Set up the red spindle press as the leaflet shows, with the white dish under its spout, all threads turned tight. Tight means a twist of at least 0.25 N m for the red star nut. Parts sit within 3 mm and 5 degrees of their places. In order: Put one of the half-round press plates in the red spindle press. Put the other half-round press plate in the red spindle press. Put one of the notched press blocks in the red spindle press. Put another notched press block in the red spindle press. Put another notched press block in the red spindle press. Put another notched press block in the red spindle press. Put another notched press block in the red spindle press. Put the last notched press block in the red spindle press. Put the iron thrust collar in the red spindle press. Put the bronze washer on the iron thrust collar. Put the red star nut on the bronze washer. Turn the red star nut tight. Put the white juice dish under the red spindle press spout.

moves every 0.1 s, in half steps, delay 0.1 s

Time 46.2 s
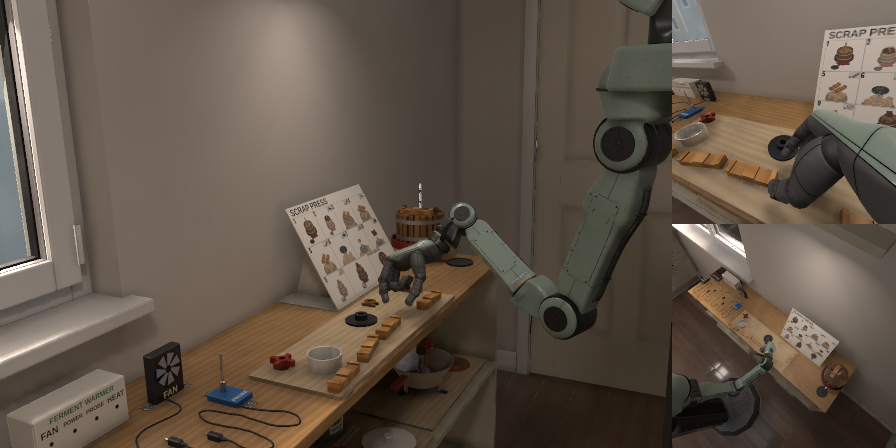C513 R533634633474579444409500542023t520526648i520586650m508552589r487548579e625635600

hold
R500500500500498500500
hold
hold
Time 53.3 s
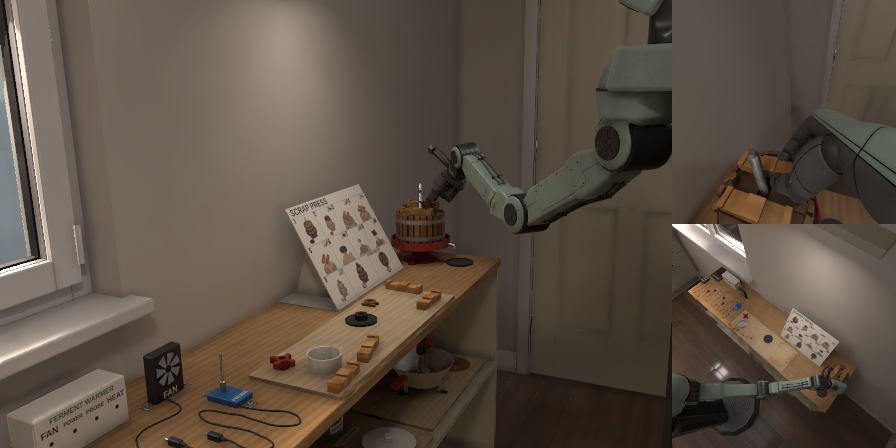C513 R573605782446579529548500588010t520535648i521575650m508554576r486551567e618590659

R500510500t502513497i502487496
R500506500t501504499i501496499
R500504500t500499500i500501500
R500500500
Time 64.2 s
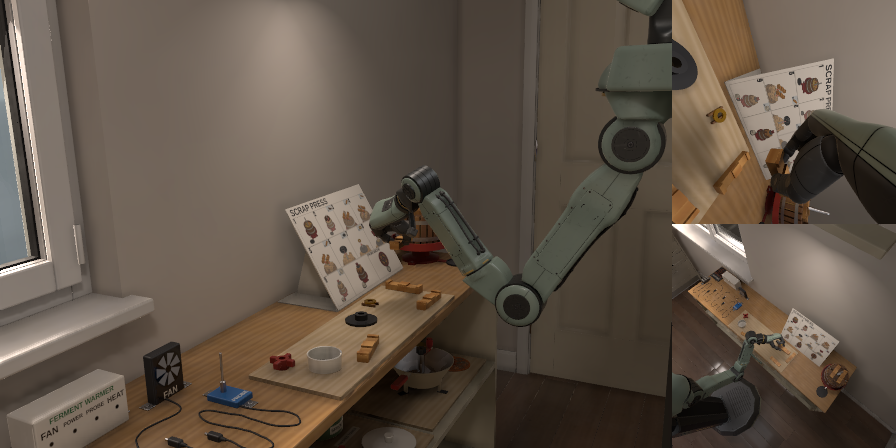C513 R537607674533571562411501546010t519535648i521574650m508554576r487551568e599626599

R531486599502502500500t504518495r500501499
R531486599
R531486597
R531486597
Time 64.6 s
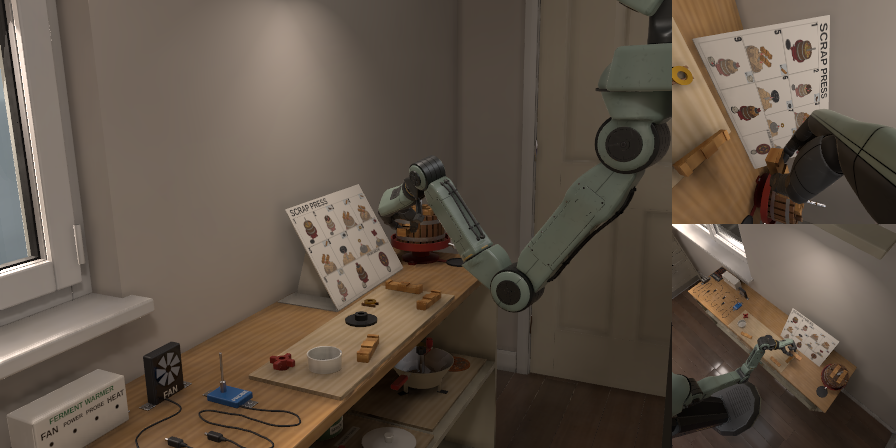C513 R544604697533571562412500547010t520535648i521574650m508554576r487552567e600622611

R531488599
R531488599502502500500
R531488599
R531488599
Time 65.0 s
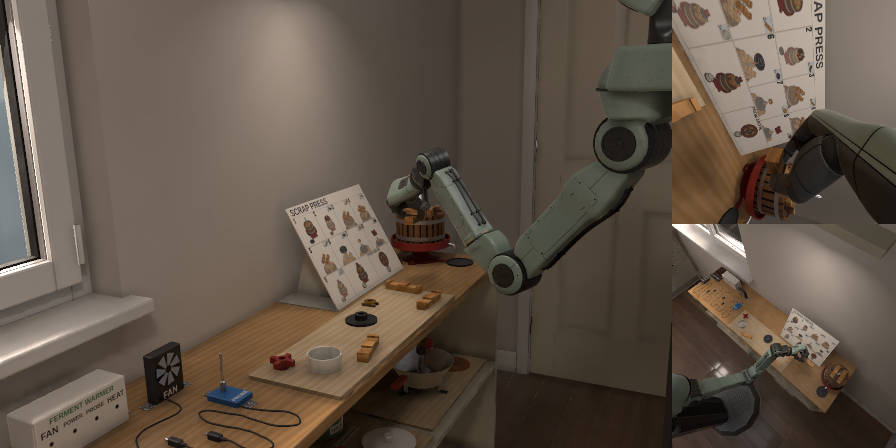C513 R552601719534571562412500548010t521535648i521574650m508554576r487552567e601617624

R531490599
R529490597502500500500
R529490597t501519495
R529492599
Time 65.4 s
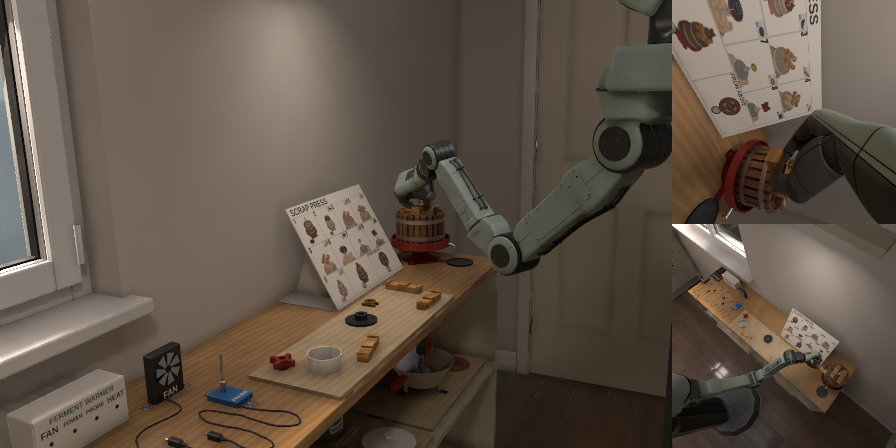C513 R559599742535571562412501548010t521535648i521574650m508554576r487552567e604609636

R529492599
R526494592
R523498581
R513502558
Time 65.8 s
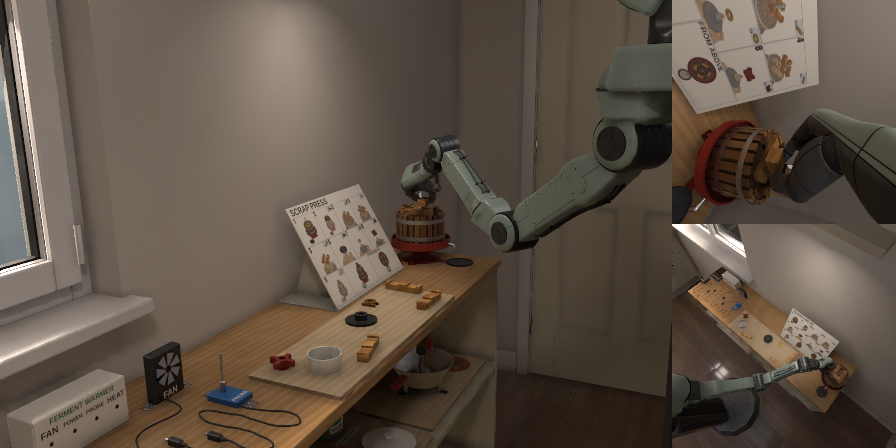C513 R565598763535571562413501548010t520535648i521574650m508554576r487552567e607598649

R507504534
R499504514
R497500503
hold
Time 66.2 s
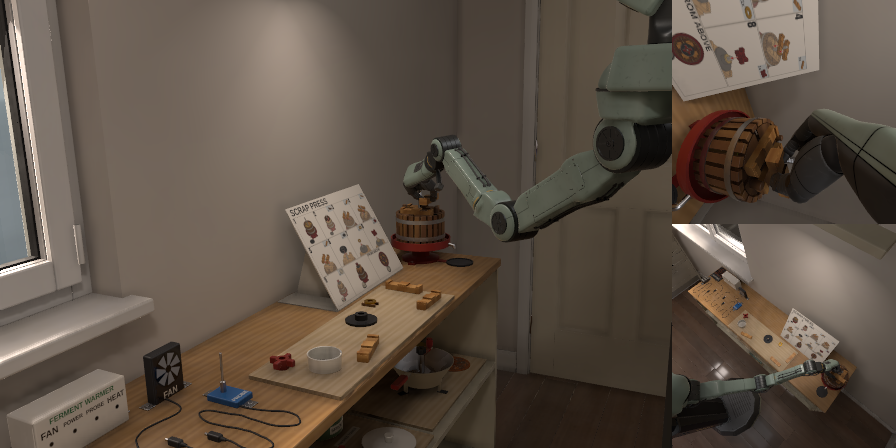C513 R567598770534570562412500548010t520535648i521574650m508554576r487552567e608593654

hold
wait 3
R498506500
R496512499500498500500
R496516499500496500500
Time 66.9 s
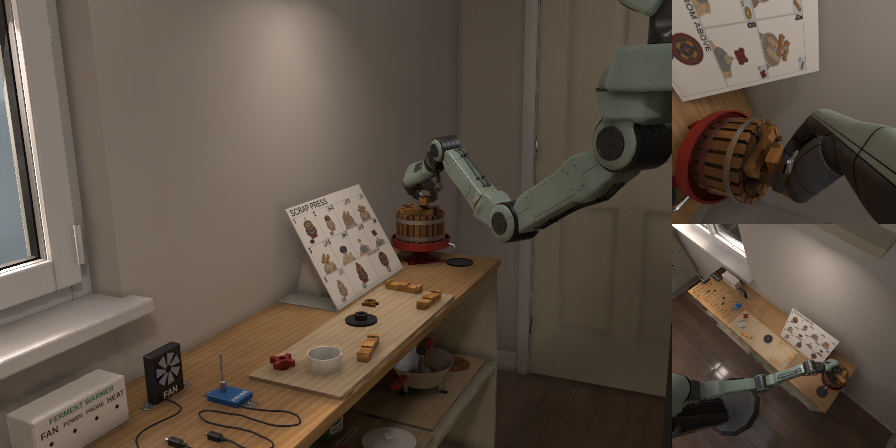C513 R567599770534570562412500548010t520535648i521574650m508554576r487552567e608593653

R498514500
R500512500
R500512498t501514497i502486496
R500510498t501505499i501495499
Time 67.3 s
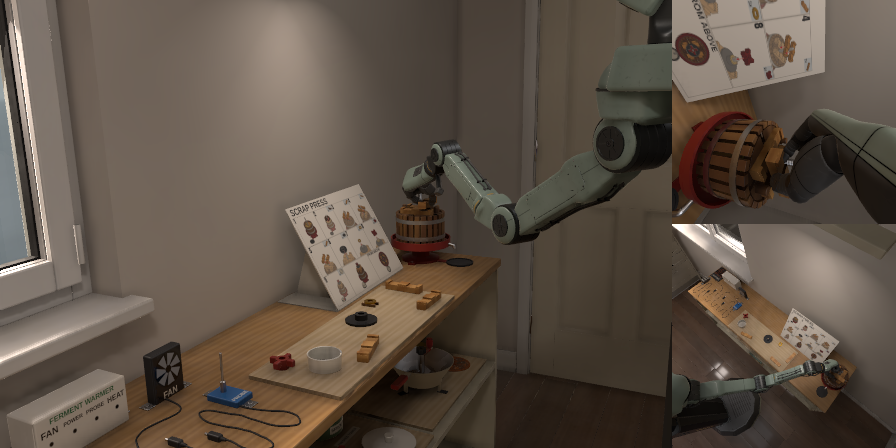C513 R566602770533570563411500547010t520535648i521574650m508554576r487552567e609595653

R500506500t500499500i500501500
R500500500
Rt500499500
R500498500i500501500
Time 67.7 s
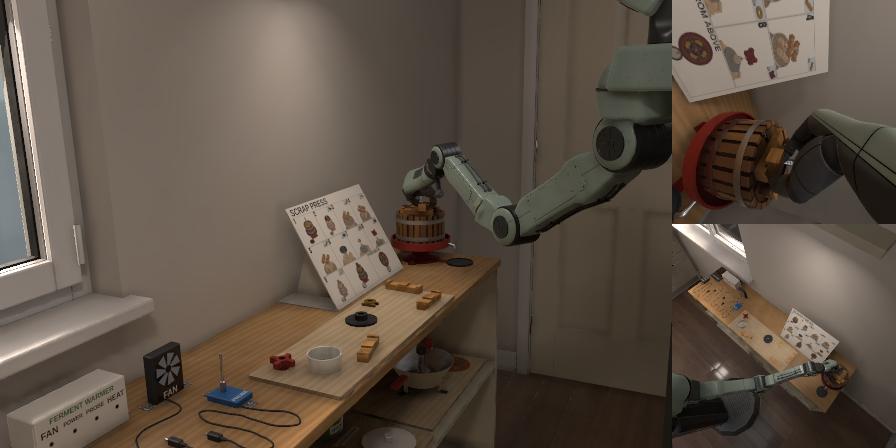C513 R566603770533570563411500547013t520533649i521576650m508554576r487552567e609595652

R500498500t500497500i499503500
Rt500495499i499507499m500499503r500498503
Rt500496500m500497505r500497507
Rt500499500m500499508r500497508
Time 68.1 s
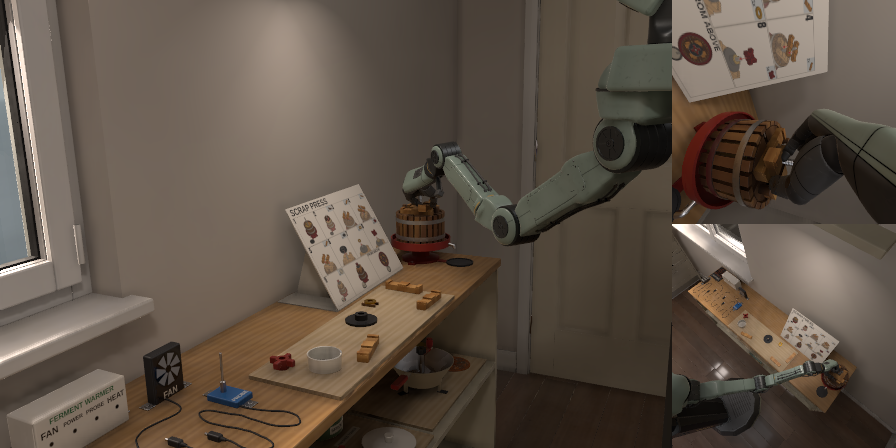C513 R566603770533570563411500546019t520529648i520581650m508553578r487551569e609595652

Ri500501500m500500507r500499507
R498496498m500500504r500500505
R494484488m500500503r500500504
R490470473t500498500i500502500m500500503
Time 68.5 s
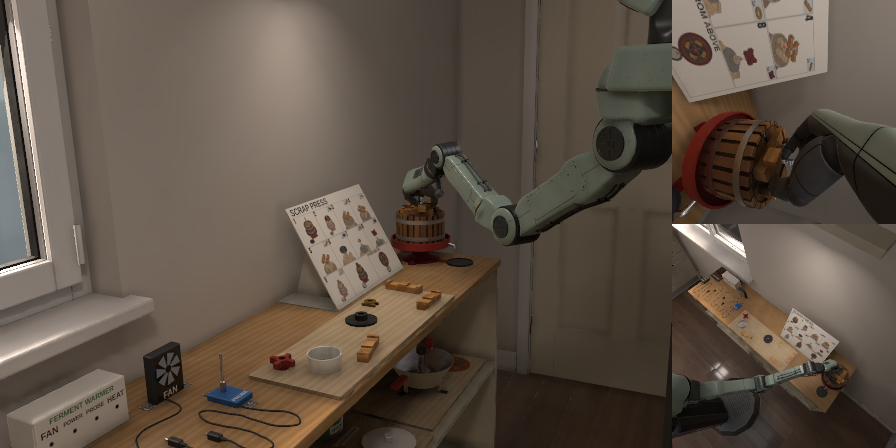C513 R566603770533570563411500546019t520529649i520583650m508552585r487549577e609595652

R484470445
R479480419t500498500i499502500m499501502
R479496403m499501502
R481508395498502500500
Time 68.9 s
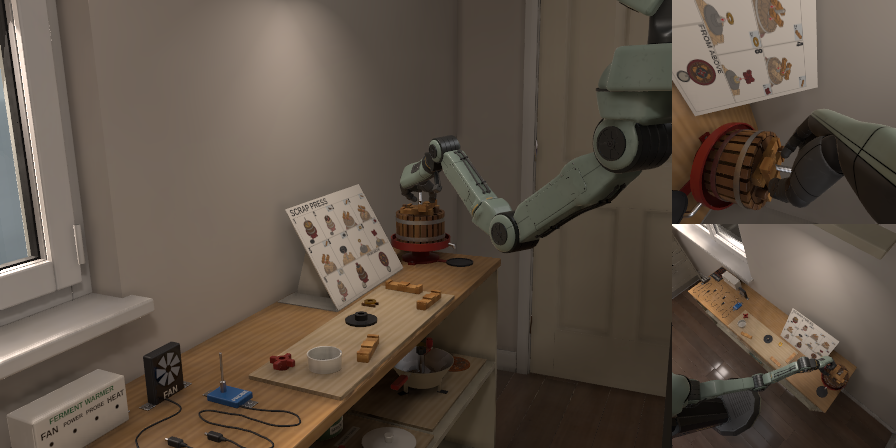C513 R562597756532570563411499546023t520527649i520585650m508552588r487548580e606603644

R483518394m500500501
R485524396496502501500
R485530396494502501500
R486532398494504501500
